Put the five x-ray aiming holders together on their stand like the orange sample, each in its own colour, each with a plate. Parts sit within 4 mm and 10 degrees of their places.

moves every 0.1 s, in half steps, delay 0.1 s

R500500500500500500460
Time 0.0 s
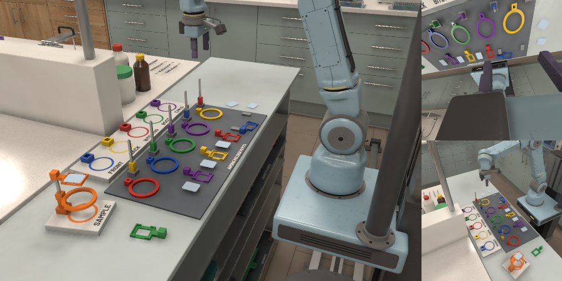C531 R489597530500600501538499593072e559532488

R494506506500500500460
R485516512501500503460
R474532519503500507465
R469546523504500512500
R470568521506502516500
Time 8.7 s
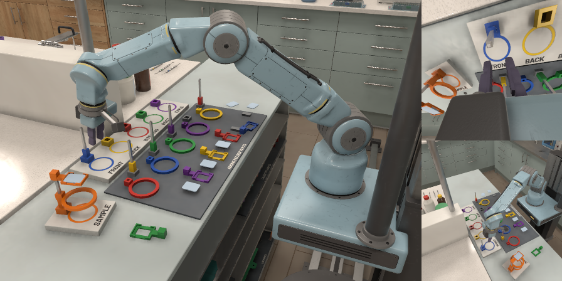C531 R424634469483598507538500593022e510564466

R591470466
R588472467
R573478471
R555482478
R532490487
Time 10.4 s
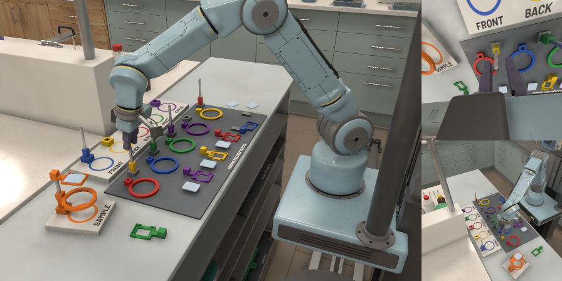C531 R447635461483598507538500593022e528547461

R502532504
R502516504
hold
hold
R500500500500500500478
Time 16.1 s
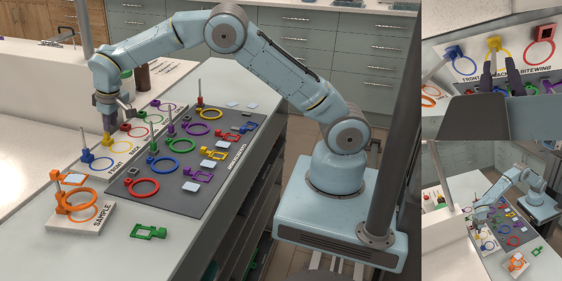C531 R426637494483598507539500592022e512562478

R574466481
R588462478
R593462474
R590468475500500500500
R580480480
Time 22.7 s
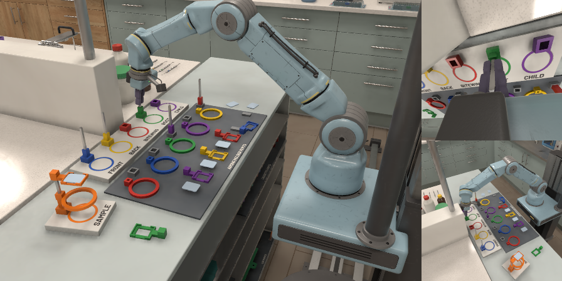C531 R440640542484598507539500592005e517562502

hold
hold
hold
hold
R511496490
R520490480
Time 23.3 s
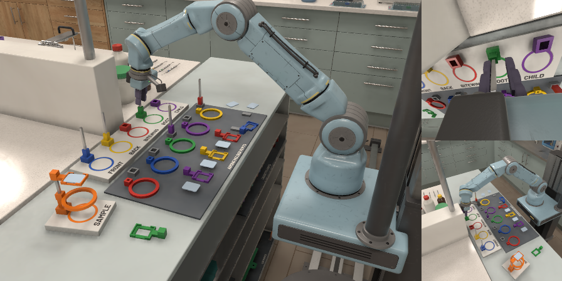C531 R440640542484598507539500592022e517562502

R520482480
R520478484
R529474473
R543470456
R556464439
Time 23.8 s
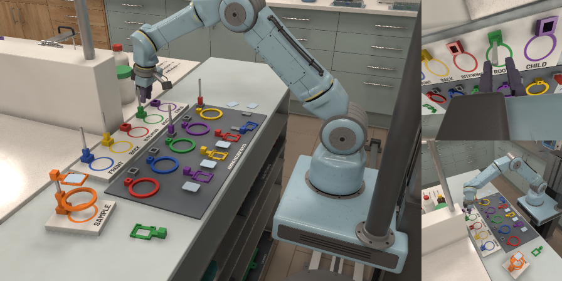C531 R447636536484598507539500592022e523555498

R564464430501498503500
R570464424
R568470427
R559480438
R545492453
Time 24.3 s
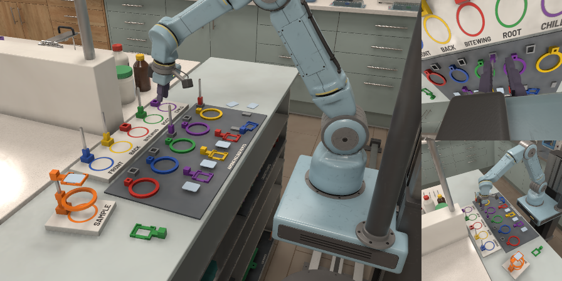C531 R464626517482598507538500592022e541539486

R523500475
R508504491
hold
hold
hold
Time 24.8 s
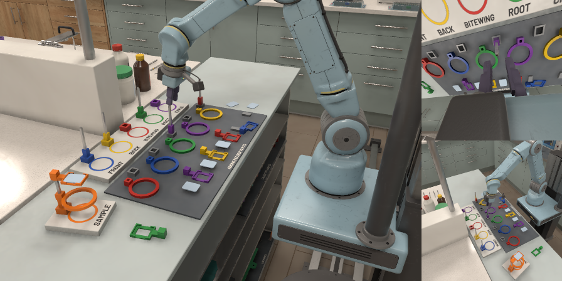C531 R470626510482598507538500592022e547536483

hold
hold
R495512504
R490528508500498500500
R490546508
R495558508
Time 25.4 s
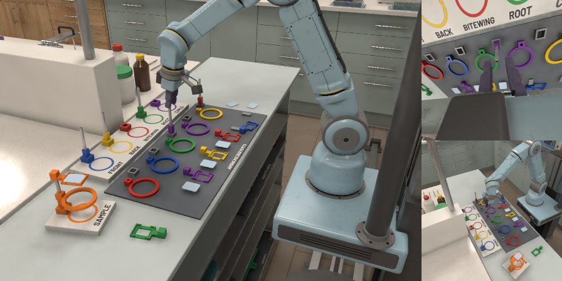C531 R468630511483598507538500593022e544537484

R498558506
R501550506
R502532504
R502516504
hold
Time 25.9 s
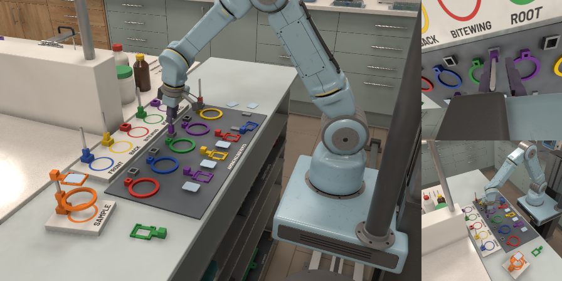C531 R468642513483598507537500593022e537541487

hold
R500500500500500500478
hold
hold
hold
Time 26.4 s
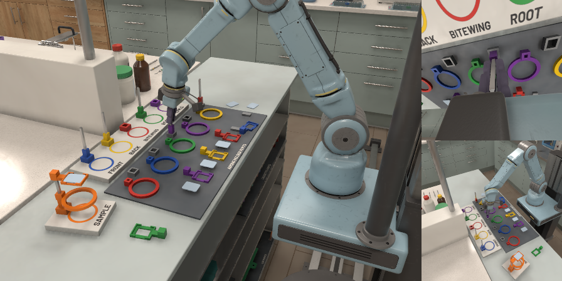C531 R468643513482598507537500593006e537541487

hold
hold
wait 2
R500486500
R500470500
R499466502
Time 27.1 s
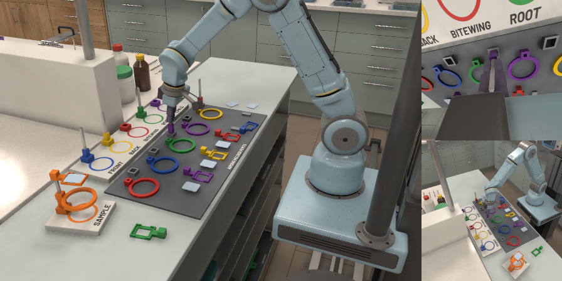C531 R468641513483598507537500593005e538541487

R495472511
R487480535
R480486561
R472492584
R467494595
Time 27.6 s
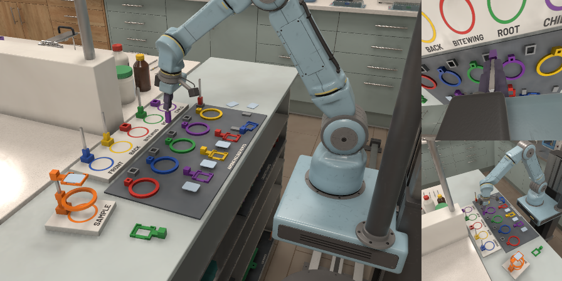C531 R465634523483598507537500593005e538541489

R464496600498502499500
R465496599
R467496600
R467496600499500502500
R472498584
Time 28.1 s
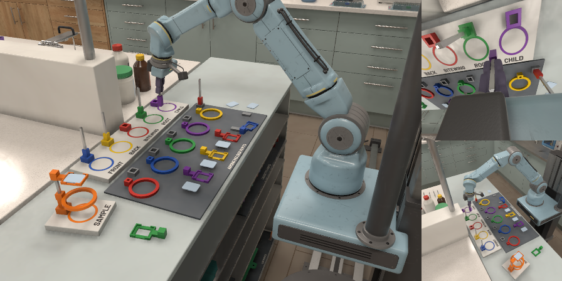C531 R456633551484598506538501592005e529551504

R479498565
R488496537
R494500513
R499500502
hold
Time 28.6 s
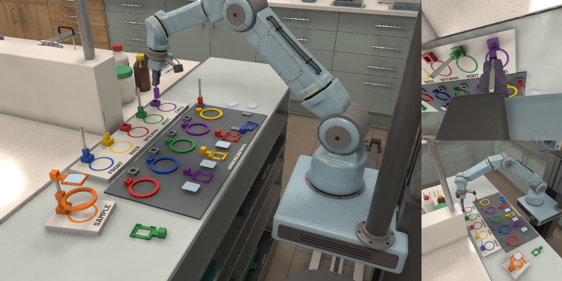C531 R452633562483598506538501592005e524560514

hold
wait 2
R493506503502502501500
R487514506504502500500
R488518504
R494518501502500501500
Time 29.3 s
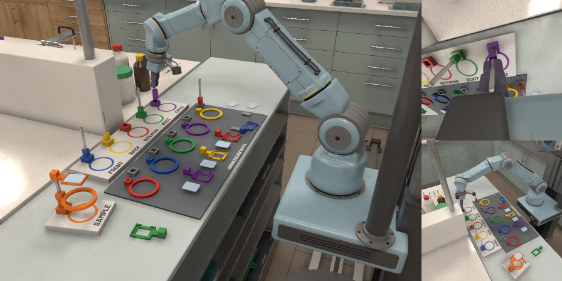C531 R450635563483598507539500592005e523561514

R499520502
R500522500
R500518500
R500510500
R500504500
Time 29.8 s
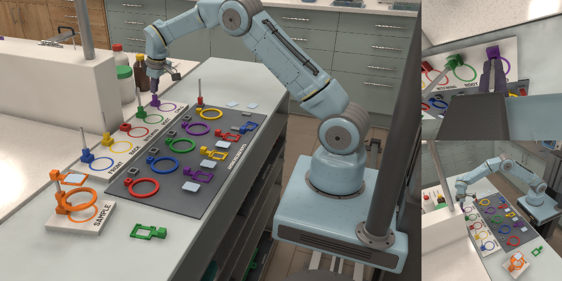C531 R450640563483598508539500592005e522563514

hold
R500500500
hold
R500500500500500500516
hold
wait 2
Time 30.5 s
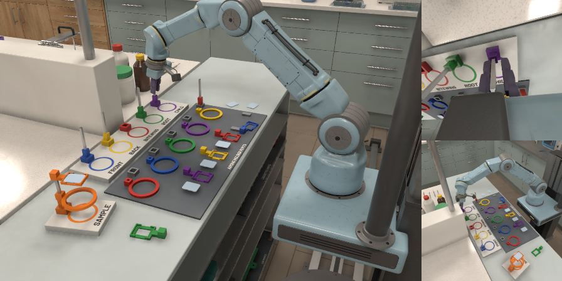C531 R450640563483598508539500592021e522563514

hold
hold
R511496490
R519490481
R522482481
R522480488
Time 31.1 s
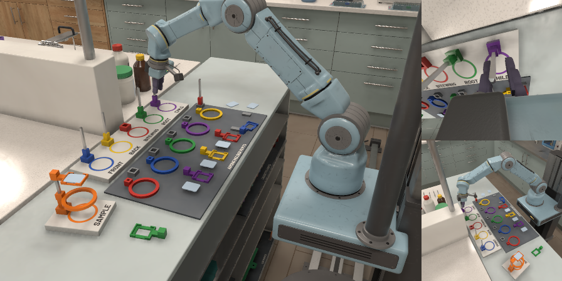C531 R453639561482598508539500592022e523561513

R538474496
R559468500
R581464504
R594462506500498500500
R602464504
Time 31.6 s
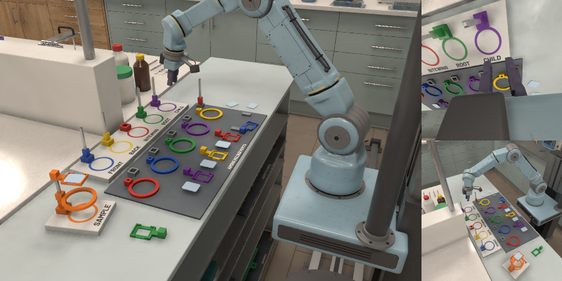C531 R468631561482598508539500592022e534550510

R600468503498498499500
R582480503
R563492505
R534500503
R512502500
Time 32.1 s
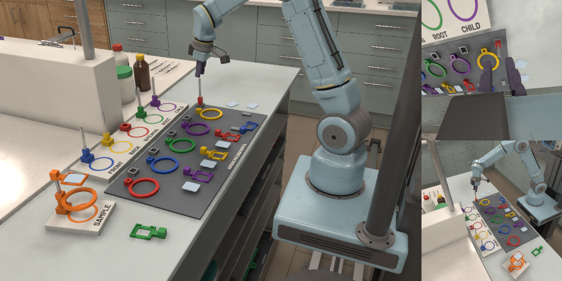C531 R490625562482598507538500593022e551539506

hold
hold
hold
R500502500
hold
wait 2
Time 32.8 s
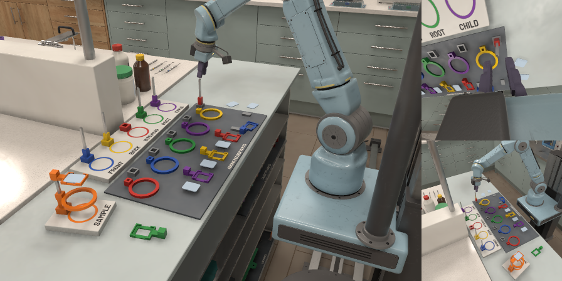C531 R491625561483598507538500593022e552539506

R498514503
R494532506
R493550507
R496560507
R500558507
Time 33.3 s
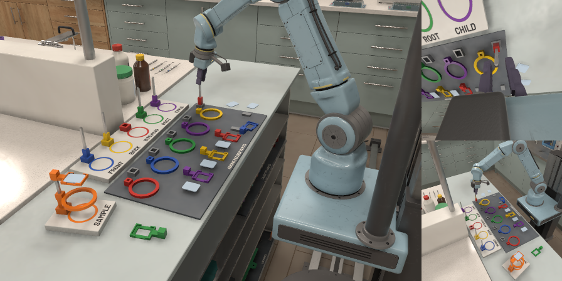C531 R490633563483598507538500593022e549541509

R501550506
R502532504
R501516503
R501506503
hold
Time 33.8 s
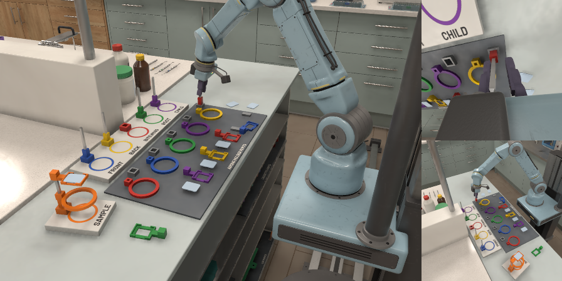C531 R490643564483598507538500593022e546545513

hold
R500500500500500500478
hold
hold
hold
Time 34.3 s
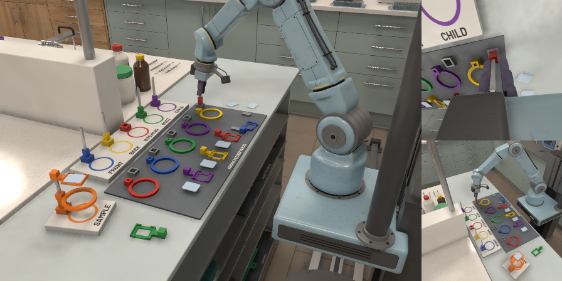C531 R490643564483598507538500593007e545545513

hold
hold
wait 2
R500486500
R500472500
R499468497
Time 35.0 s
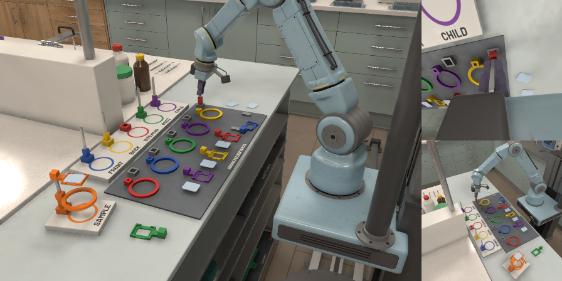C531 R490642564483598507538500593005e546544513

R494472494
R477478480
R456486465
R437494450
R426496441
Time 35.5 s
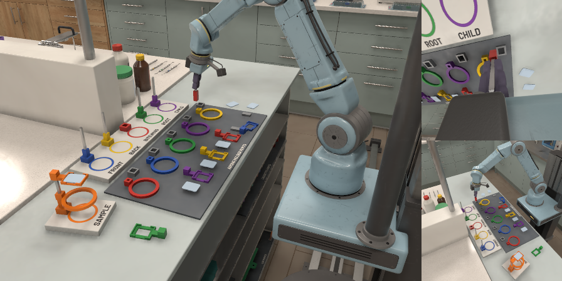C531 R485635560483598507538500593005e545543509

R421496435
R421496435498502499500
R422496436
R421498435
R421496435499500502500
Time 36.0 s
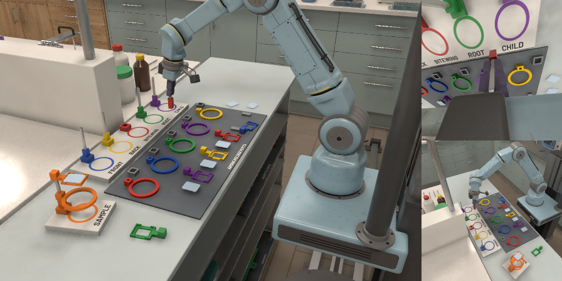C531 R464634543483598506539501592005e535546501

R422496436
R422498436
R422498436498500499500
R435498449
R451498461
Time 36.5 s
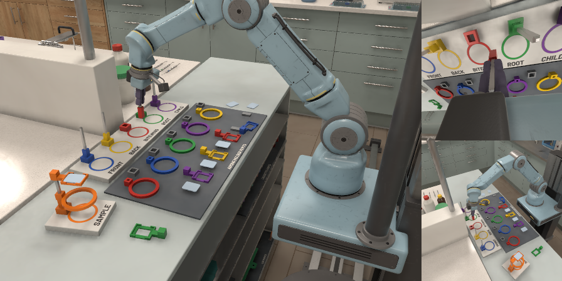C531 R442633525483598506539501592005e522554494

R474500478
R489500491
hold
hold
R500500500
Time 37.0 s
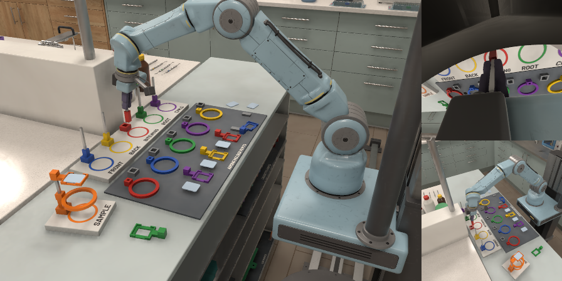C531 R435633519483598505539502592005e517558491

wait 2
R488508504503502499500
R478514505
R480520501503502499500
R492518502
R497518501
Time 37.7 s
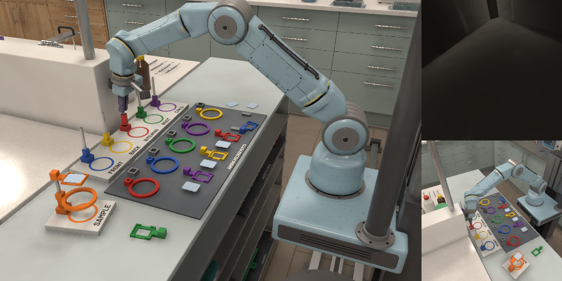C531 R431636519484598507540500592005e514561491

R500522500
R500520500
R500510500
R500504500
hold
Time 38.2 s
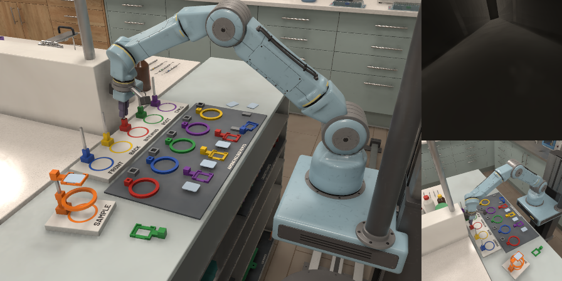C531 R431640520484598508540500592005e513563491

hold
R500502500500500500516
hold
hold
hold
hold
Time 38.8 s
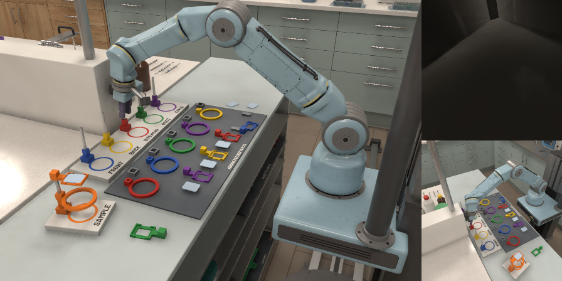C531 R431641520484598508540500592022e513563491

hold
R507496493
R518492483500500500505
R530494476
R541500474
R558508466
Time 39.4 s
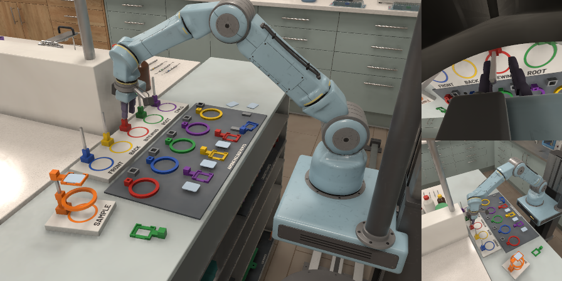C531 R435640516483598507540500592027e516559489

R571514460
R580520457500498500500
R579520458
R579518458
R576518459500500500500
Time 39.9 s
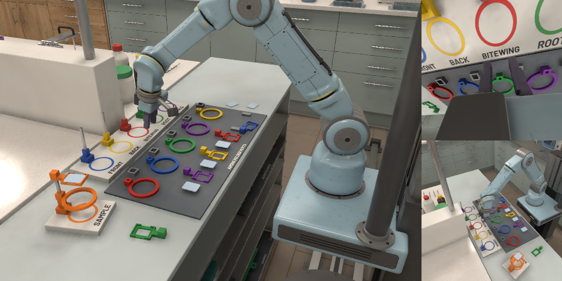C531 R454644506483598507539500592027e528547483

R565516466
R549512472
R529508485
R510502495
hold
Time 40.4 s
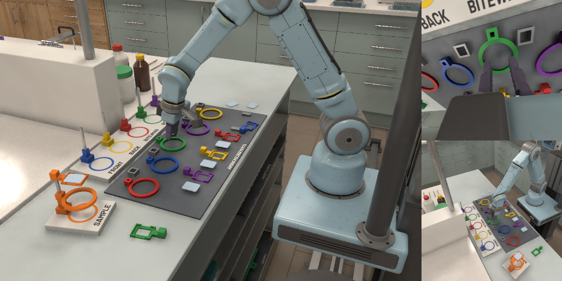C531 R469648497482598507539500592027e536541479

R500500500
hold
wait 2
R489500502500498500500
R480500506
R471502508500498500500
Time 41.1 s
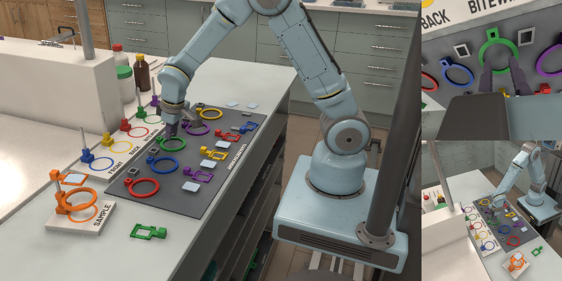C531 R468648498483598507538500592027e536541479

R466500509500496500500
R475500505500498500500
R488500504
hold
hold
